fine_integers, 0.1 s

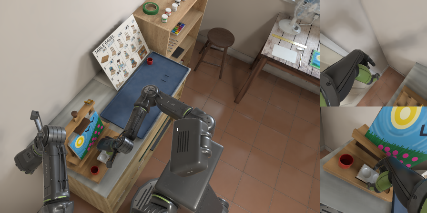R 421 35 76, 2 0 -100, 100 7 2, 29, tips 16 17 124, 15 77 125, 7 45 63, -11 43 56, -22 42 51. L 536 278 378, 19 -9 -98, -42 -91 0, 15, tips 15 -26 125, 15 -68 126, 6 -44 74, -10 -41 66, -21 -39 60. Base. Camera 49 358 1276, 19 -51 -84, -87 -49 10
42097,3501,7629,21320,22829,198,2914,1612,1651,12450,1499,7652,12529,660,4479,6256,-1054,4290,5612,-2213,4193,5074,53593,27769,37848,30066,-6706,3256,1543,1498,-2560,12454,1502,-6848,12552,618,-4357,7415,-999,-4058,6564,-2109,-3881,5996,0,0,0

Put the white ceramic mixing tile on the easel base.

42086,3341,7623,21341,22810,194,1365,1696,2858,12301,1618,6460,12343,662,4486,6255,-1075,4316,5608,-2159,4151,5096,53584,27789,37849,30082,-6714,3254,1517,1529,-2567,12464,1528,-6819,12556,607,-4373,7442,-1003,-4064,6559,-2080,-3874,6003,-1,-15,2
